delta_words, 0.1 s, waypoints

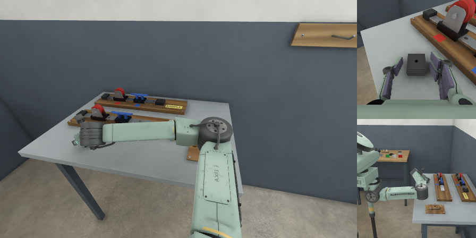R -400 434 469, -59 58 56, 70 1 72, 65. Base. Camera 466, 0 58 81, 100 0 0

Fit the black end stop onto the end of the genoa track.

R down 1 tipaway 0 B500500500
